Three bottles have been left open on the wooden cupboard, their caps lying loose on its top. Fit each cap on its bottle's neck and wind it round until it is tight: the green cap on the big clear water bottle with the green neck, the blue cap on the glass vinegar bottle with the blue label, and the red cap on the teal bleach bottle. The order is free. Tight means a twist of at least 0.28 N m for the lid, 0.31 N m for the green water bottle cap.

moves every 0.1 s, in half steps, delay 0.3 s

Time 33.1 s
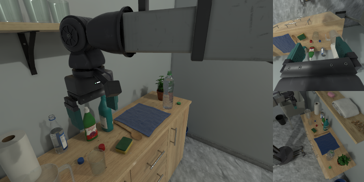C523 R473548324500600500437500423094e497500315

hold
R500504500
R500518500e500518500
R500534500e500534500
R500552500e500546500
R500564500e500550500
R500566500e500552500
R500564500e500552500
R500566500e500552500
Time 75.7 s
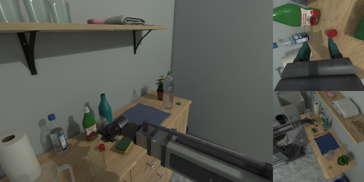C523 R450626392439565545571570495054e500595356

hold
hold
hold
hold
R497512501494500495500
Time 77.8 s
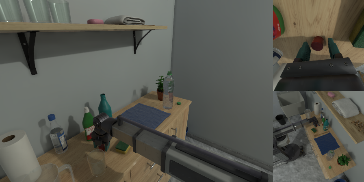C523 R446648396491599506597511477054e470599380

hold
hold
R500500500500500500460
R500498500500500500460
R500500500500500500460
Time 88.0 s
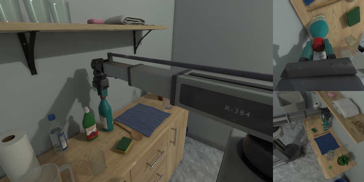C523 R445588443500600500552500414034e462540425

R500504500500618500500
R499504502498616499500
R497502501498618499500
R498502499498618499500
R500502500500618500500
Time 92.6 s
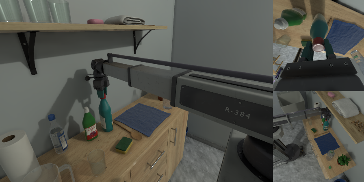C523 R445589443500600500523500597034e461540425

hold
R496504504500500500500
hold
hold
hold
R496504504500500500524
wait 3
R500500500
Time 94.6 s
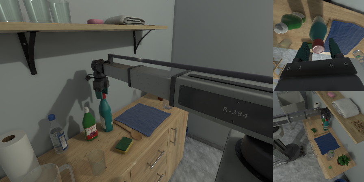C523 R444589443493599508527494596058e466540420

R587472478544456511500
R606476479543446495500
R622482484541440480500
R629488493538438472500
R632492503537438467500
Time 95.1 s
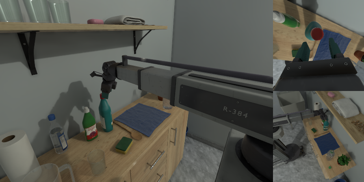C523 R457584440470589535508465594058e491541402

R632494512535438461500
R631494520535440457500
R631494529534442454500
R629494542532442453500
R627494550529444450500
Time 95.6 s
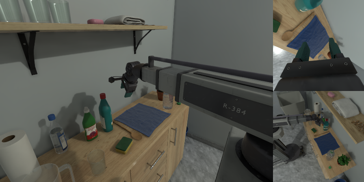C523 R487581439470583547453445569058e518540396

R623494559528444447500
R620494564528446447500
R617492569528446447500
R615492575528446444500
R612490580527448442500
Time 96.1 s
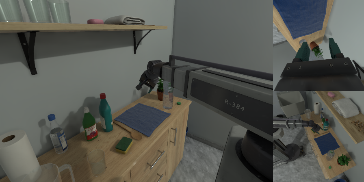C523 R517579450478580555411460523058e539540401

R608488583525450441500
R608486585523450440500
R609486586522450437500
R607486586520452436500
R607486586519452436500
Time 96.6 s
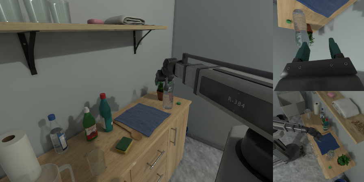C523 R543577467487575565403504476058e556540413

R607486586517454435500
R609486586514456436500
R609488586511460436500
R610490584509462437500
R610492584505466440500
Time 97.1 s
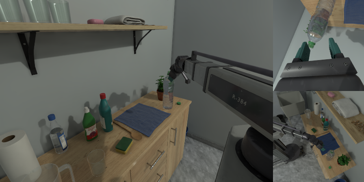C523 R569574487497569573434553447058e573540428

R606494579503470445500
R584496564498478459500
R556498544498484472500
R527498522
hold
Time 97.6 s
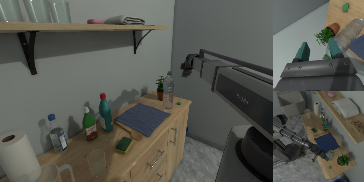C523 R594572505507564576483576437058e590541444

hold
R500500500
hold
hold
B501500500
B509500500
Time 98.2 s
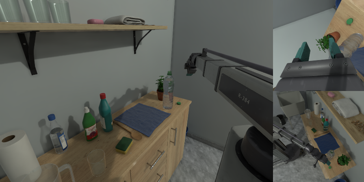C523 R599572509509564576493577436058e592541447

B521500500
B529500500
B526500500
B514500500
hold
R504496497500500500500
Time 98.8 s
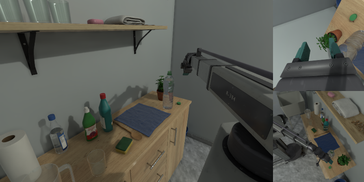C523 R591572516509564576493577436058e585541453

hold
hold
hold
hold
R500502500
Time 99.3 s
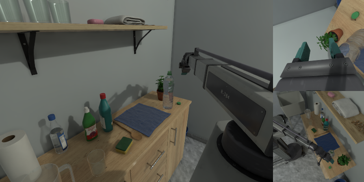C523 R591572516509564576493577436058e584540454

R500510500e500510500
R500520500e500520500
R500534500e500534500
R500542500e500542500
R500552500e501548503
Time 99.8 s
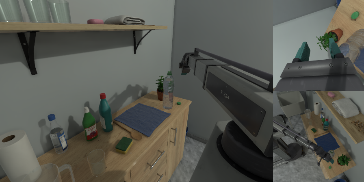C523 R591573516509564576493577436058e584542454

R500560500e500550504
R500566500e501550507
R500560500e501550503
R500560500e501550503
R500558500e500552500
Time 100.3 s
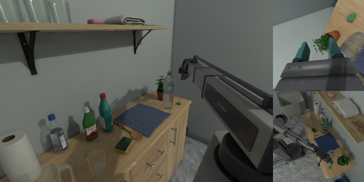C523 R591585516509565575493576435058e584553454

R500560500e501550503
R500560500e499550502
R500560500e500552500
R500560500e500552500
R500558500e500552500
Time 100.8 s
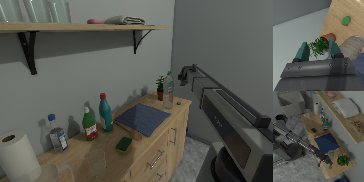C523 R591597516509566575493575435058e584565454

R500558500e500552500
R500560500e500552500
R500558500e500550500
R500558500e500550500
R500558500e500550500
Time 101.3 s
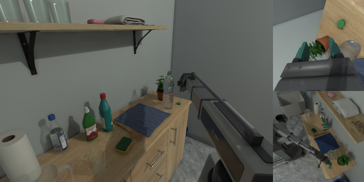C523 R591610516509566575493576435058e584578454

R500560500e499550502
R500560500e500550500
R500558500e500550500
R500556500e500550500
R500550500e499552497
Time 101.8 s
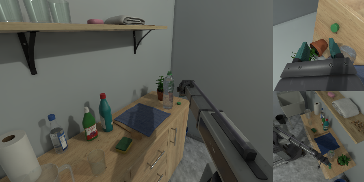C523 R591622516509566575493575435058e584590454

R500542500e500546496
R500530500e499532497
Re501516498
R500504500
hold
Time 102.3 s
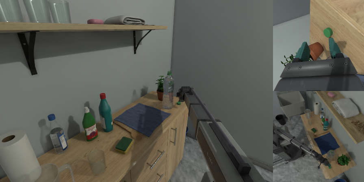C523 R591633516509564576493577436058e584602454

hold
R500502500
R501512503493500501500
R501522507483498503500
R500534513471498504500
R499540515464500505500
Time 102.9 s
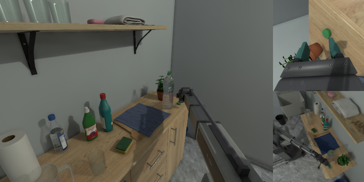C523 R591634516509565575493576435058e584602454

R499542515462500505500
R500538513460500505500
R500536513461500503500
R498532513461500503500
R498528513460500505500
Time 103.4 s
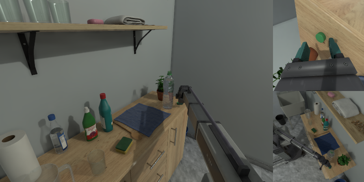C523 R591643519506583555491556418058e586602467

R499524511462498505500
R501522512462498505500
R500518509462500504500
R500514509461500503500
R500510509465500503500
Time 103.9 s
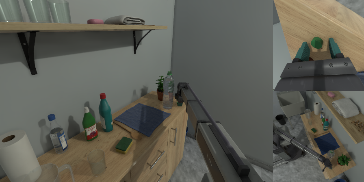C523 R591649522502596527490527404058e587602484

R500504509476500504500
R500500504486500502500
hold
hold
hold
